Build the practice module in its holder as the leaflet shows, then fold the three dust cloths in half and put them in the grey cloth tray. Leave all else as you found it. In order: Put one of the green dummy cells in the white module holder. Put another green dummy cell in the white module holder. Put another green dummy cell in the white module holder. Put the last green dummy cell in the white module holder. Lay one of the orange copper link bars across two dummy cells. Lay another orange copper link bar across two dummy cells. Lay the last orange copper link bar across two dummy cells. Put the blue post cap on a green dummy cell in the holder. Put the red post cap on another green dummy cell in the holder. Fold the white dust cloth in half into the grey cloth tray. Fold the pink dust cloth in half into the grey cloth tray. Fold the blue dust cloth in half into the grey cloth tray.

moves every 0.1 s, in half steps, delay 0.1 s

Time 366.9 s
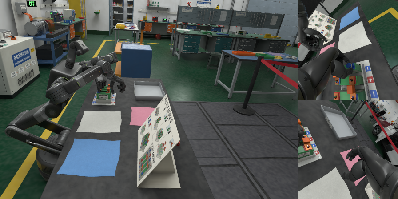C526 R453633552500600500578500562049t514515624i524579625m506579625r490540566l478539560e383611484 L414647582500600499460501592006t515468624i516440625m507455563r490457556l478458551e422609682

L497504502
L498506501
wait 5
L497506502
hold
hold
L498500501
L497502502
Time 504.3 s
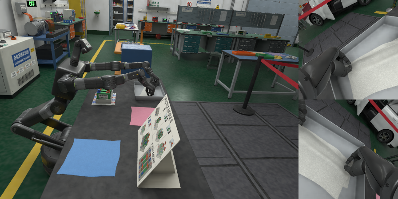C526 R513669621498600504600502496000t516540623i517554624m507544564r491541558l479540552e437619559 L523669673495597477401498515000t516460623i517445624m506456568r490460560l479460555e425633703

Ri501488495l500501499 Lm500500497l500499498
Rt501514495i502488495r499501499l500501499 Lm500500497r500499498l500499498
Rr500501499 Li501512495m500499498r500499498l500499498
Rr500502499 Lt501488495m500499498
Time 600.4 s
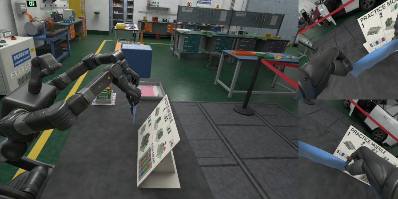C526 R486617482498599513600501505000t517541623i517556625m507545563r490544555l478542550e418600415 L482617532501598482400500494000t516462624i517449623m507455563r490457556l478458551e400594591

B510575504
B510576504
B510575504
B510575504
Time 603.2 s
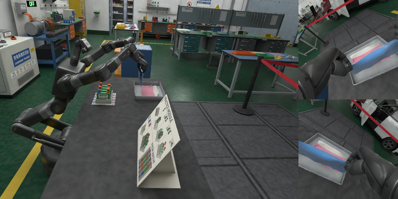C526 R493617621498599513600501510000t517541623i517556625m507545563r490544555l478542550e428600551 L487617671502598481401500490000t516462624i517449623m507455563r490457556l478458551e402594725

hold
hold
hold
hold
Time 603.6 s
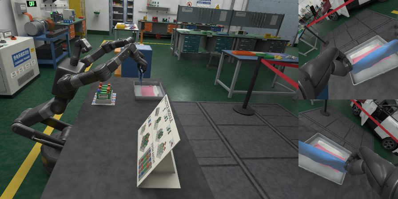C526 R493617621498599513600501510000t517541623i517556625m507545563r490544555l478542550e428600551 L487617671502598481401500490000t516462624i517449623m507455563r490457556l478458551e402594725

R496500498 L496500498
R496504498 L496504498
R493508498 L494508499
R492512499 L493512500
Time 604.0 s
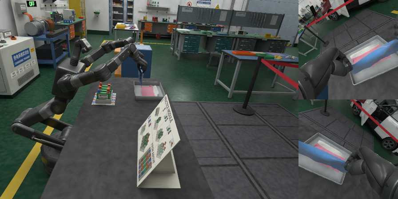C526 R493618621498599513600501510000t517541623i517556625m507545563r490544555l478542550e428600551 L487618671502598481401500490000t516462624i517449623m507455563r490457556l478458551e402594726

R489516499 L490516500
R487520500 L489520499
R487522500 L489524499
R489524499499500498500 L489524499
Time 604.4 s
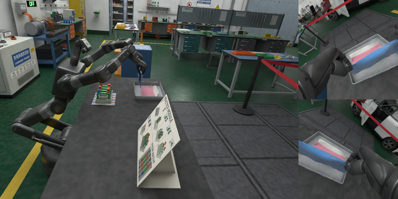C526 R491621621498599513600501510000t517541623i517556625m507545563r490544555l478542550e428602549 L485621671502598481401500490000t516462624i517449623m507455563r490457556l478458551e402595727

R488522497 L489524499
R486522498 L490522500
R487522500 L490522500
R489524499 L489522499
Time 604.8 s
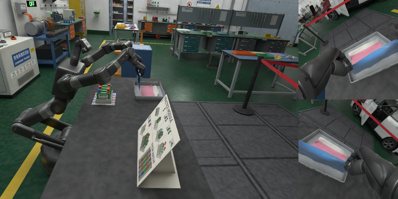C526 R489626620499599513600500510000t517541623i517556625m507545563r490544555l478542550e428604546 L484626671502598481401500489000t516462624i517449623m507455563r490457556l478458551e401597730

R489522499 L490524497
R489522499 L492524499
R492522499 L493524500e498506507
R494524499 L494524499
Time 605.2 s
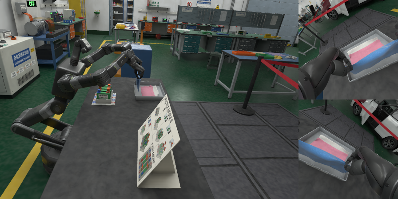C526 R487631620499599513600500510000t517541623i517556625m507545563r490544555l478542550e428607544 L482631670502598481401500490000t516462624i517449623m507455563r490457556l478458551e401599732

R497524500 L496524498
R497526500e502504499 L499524498
R503524500e504508502 L503522500
R507520500e504508502 L508520501
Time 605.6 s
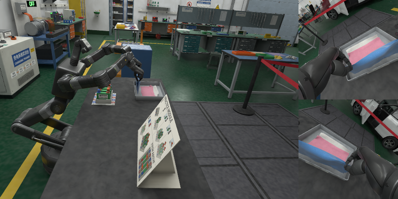C526 R487636620499599513600500510000t517541623i517556625m507545563r490544555l478542550e428609543 L482636670502598481401500490000t516462624i517449623m507455563r490457556l478458551e401600733

R511520501 L511520501
R513520500 L514520502
R511518501499500498500 L511518501
R507516500 L507516500
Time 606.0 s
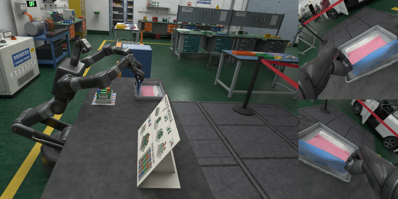C526 R489640620498599513600500510000t517541623i517556625m507545563r490544555l478542550e429610543 L484640671502598481401500490000t516462624i517449623m507455563r490457556l478458551e402602733

R503514500 L504514499499500498500
R503512500 L502512499
R502508499 L500510500
R500506500 L500504500
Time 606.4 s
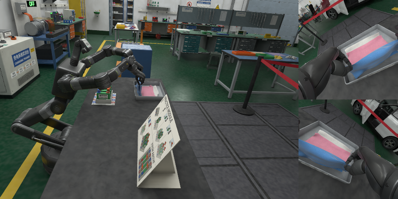C526 R491643620499599512600500510000t517541623i517556625m507545563r490544555l478542550e430612543 L486644671502598481401500490000t516462624i517449623m507455563r490457556l478458551e403604733

L500500500
hold
hold
hold
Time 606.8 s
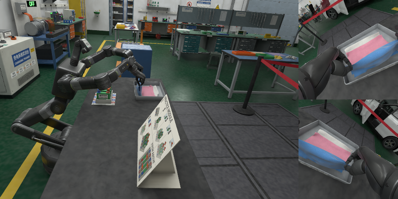C526 R491645621499599512600500510000t517541623i517556625m507545563r490544555l478542550e430612543 L486645671502598481401500490000t516462624i517449623m507455563r490457556l478458551e403605733

hold
R502498499 L500498500
R506498501 L503500500
R510502500500500503500 L508502501501500502500
R514502502 L514502502
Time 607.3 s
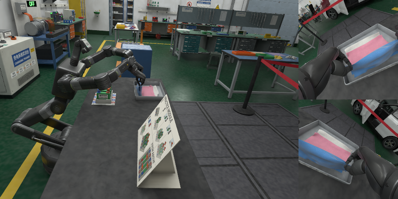C526 R492645621499599512600500510000t517541623i517556625m507545563r490544555l478542550e430613543 L486645671502598481401500490000t516462624i517449623m507455563r490457556l478458551e403605733

R518504501 L520504500500502503500
R523504500 L523506500
R523508500501500502500 L523508500e515504483
R524510502 L522508503500500500500
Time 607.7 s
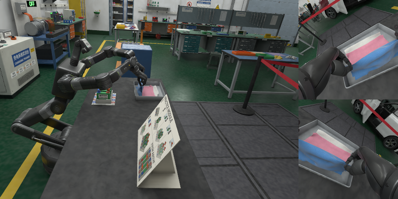C526 R495646621498599512600501510000t517541623i517556625m507545563r490544555l478542550e431613545 L490646671500598481400499491000t516462624i517449623m507455563r490457556l478458551e406606731

R522512503500500503500 L521512501501500502500
R521514501 L520516503500500503500
R520516503 L521518501
R518518501500500500500 L518514501
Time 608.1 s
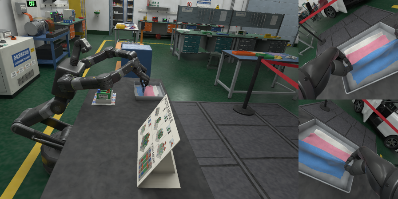C526 R500648621496599512599503510000t517541623i517556625m507545563r490544555l478542550e433615549 L495649671499598481400497491000t516462624i517449623m507455563r490457556l478458551e408607728

R518516501501500502500 L518516501500500500500
R518516501 L517516502500500503500
R518516501 L518516501
R518518501498500501500 L518516501
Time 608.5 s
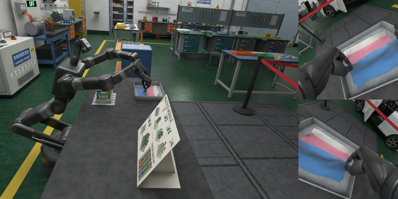C526 R504652622495599512599504510000t517541623i517556625m507545563r490544555l478542550e434617551 L499652672498598481400496491000t516462624i517449623m507455563r490457556l478458551e410609726

R518516501 L518516501
R517516502500500503500 L518516504501500502500
R517516502 L518518501500500503500
R518518501500498503500 L518518501500500503500
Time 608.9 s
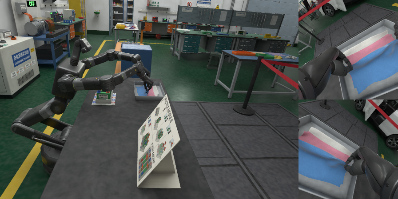C526 R508656622493599511599505510000t517541623i517556625m507545563r490544555l478542550e435619554 L503656672497598481401495491000t516462624i517449623m507455563r490457556l478458551e413612723

R518518501500500503500 L518518501500500503500
R517518502499500506500 L517518502501500504500
R517518502 L517518502499500506500
R517518502501500504500 L517516502
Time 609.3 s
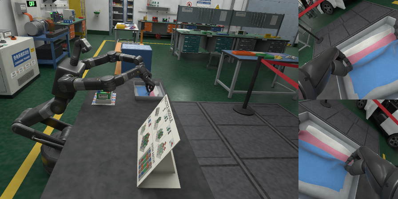C526 R511659622491599511599508510000t517541623i517556625m507545563r490544555l478542550e436621558 L506660673494598481401492491000t516462624i517449623m507455563r490457556l478458551e416615720

R517516502500500503500 L516516501500500503500
R516512501500500503500 L516512501500500503500
R511510501 L513510500500500503500
R508508501500500503500 L508510501
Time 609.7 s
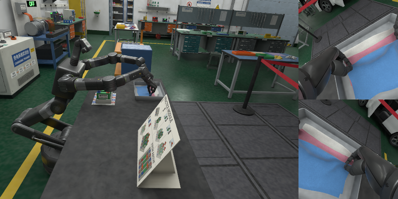C526 R515663623488599511599511511000t517541623i517556625m507545563r490544555l478542550e437623562 L510663673491598480401489492000t516462624i517449623m507455563r490457556l478458551e418618716

R506506501 L506506501501500502500
R503502500 L503502500
hold
hold
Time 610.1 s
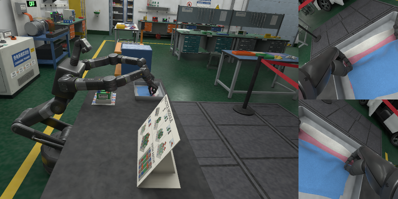C526 R517665623486598511599513511000t517541623i517556625m507545563r490544555l478542550e438624565 L512665673490598480401488492000t516462624i517449623m507455563r490457556l478458551e420619713

R497498500 L497498500
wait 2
R499496498t500512495i501486495m500500501r500499501l500500501 Lt503467483i505526485m500500501r500500501
Rt499504498i500493498m500500502r500500503l501499503 L497494500t501480492i502514494m500502503r500501504l501502502
R499494498t499496500i499501500m500499506r500497508l501497507 L498494501499500498500t499498499i499497501m500503507r500502508l501502506
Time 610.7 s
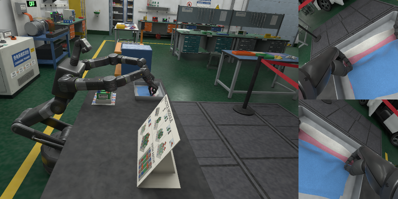C526 R517665623487598511599512511000t516541623i516555625m507545563r490543556l478542551e438624565 L512665673490598480401488492000t516462624i517449623m507455563r490457556l478458551e420619713

R497494500t499494501i499505501m500499510r500497508l501498507 L498492501t499503500i499493502m500501510r500501506l501502507
R497492500500500497500t499490501i499509501r500498506 L498494501t499508500i498488502r500500503
Rt499494501i499505501r500499503l500500502 L497494500t499506500i499492501r500500502l500501502
R499494498t500493500i499506500m500500502r500500502l500500501 L499494498499498498500t500508500i499492500r500500502l500500502
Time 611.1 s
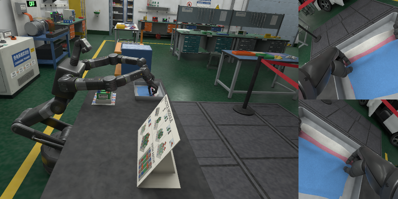C526 R517664623487599511599512511005t515533624i515561626m507544573r490540565l479540558e438624565 L512664673490597480401489492003t515467624i515440626m507457573r490459563l479461558e419619714

R499494498t500496500 L499492498t500504500i500496500l500500501
Lr500501501
Lt500502500r500501501
R497490500500500497500i500501500 L497488500502500499500
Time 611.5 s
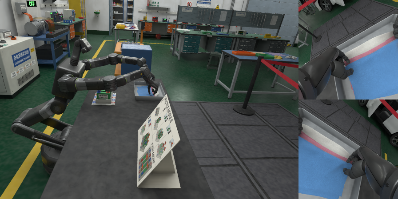C526 R517663623488599511599511511011t515528624i515565626m507544574r490540566l479540559e438624565 L512663673491597479401489491011t515471624i515435626m507457574r490459565l478461560e419619714

R499480498t500499500i500501500 L497480500502500496500i499499500e501488494
R499472498502500496500 L499472498
R499472498502500496500t500498500i500501500e498484504 L498472501499500496500t500501501i500498500
R499474498i500501500 L499474498500500497500
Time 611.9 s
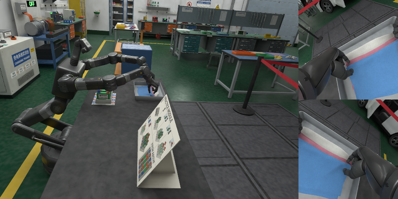C526 R518660623489599512599509511012t515527624i515566626m507544574r490540566l479540559e437623565 L513660673493598480401491491012t515473624i515434626m507457574r490460566l478461560e419616714

R499472498499500496500i500502500 L500474500500500497500t500501500
R497474500 L496472498500500497500
R494472499500500497500t501499500i500502500 L494472499t501502500i500498500
R490462497500500497500 L490464500500500497500
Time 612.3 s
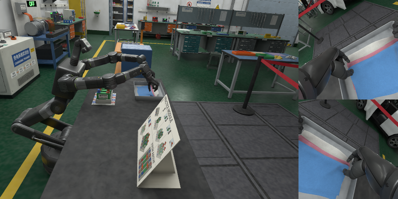C526 R518656623492599511599507511014t515526624i515568626m507544574r490540566l479540559e437620564 L513656673495598480401493491014t515474624i515433626m507457574r490460566l478461560e419615713

R486450498t500497500i500502500 L487454500500500497500t500502500i499498500
R483436498499500496500i500502500 L483438498501500494500t500502500i500498500
R479426499501500494500i500502500 L479428499i500498500
R474424492t500498500i500502500 L473424501501498494500t500502500i500498500e485464507
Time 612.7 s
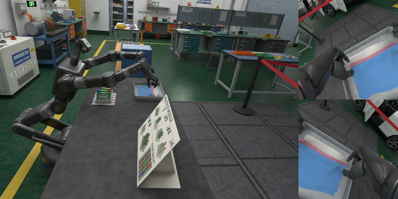C526 R516646623494599511599505511018t515523624i515570626m507544574r490540566l479540559e436616563 L511647673497598480401495491018t515476624i515430626m507457574r490460566l478461560e417611715

R466426486502500496500t500498500i500502500 L467426503t500502500i500498500e479460511
R456436476500500497500t500496500i500504500e486468465 L455434507502500496500t500504500i500497500
R447446470498500497500t500498500i500502500e482472453 L445444510503500498500t500502500i500498500
R439456464t500495500i500505500e477474444 L435456514504500499500t500505500i500495500
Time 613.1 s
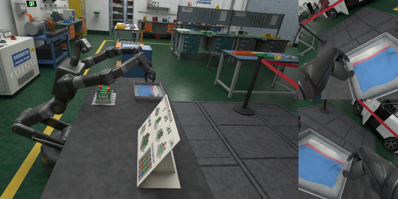C526 R509633620497599512599502511023t515521624i515573626m507544574r490540566l479540559e433610558 L504634674500598481401498490022t515479624i515427626m507457574r490460566l478461560e412604718

R435462462t500498500i499502500e478482441 L429462516506500501500t500502500i500498500
R434470457498500501500t501495500i500505500 L426468519506500501500t500506500i500495500
R436472456497500500500t500498500i500502500 L426470519506500501500t500502500i500499500
R434470457t500495500i500505500 L428470518506500501500t500505500i500495500
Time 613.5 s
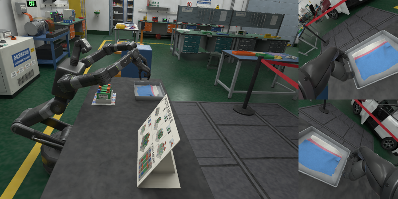C526 R498627612498599511599501510029t515517624i515578626m507544574r490540566l479540559e429606547 L491627677501599485401499490029t515483625i515423626m507457574r490460566l478461560e405598726

R433468458t500498500i500501500 L427470516t500502500i500498500
R434470457498500501500t500494500i500505500 L425470517506500501500t500506500i500494500
R436470456497500500500t500498500i500502500 L426470519t500502500i500498500e456484531
R435472459t500494500i500505500 L428470518506500501500t500505500i500495500
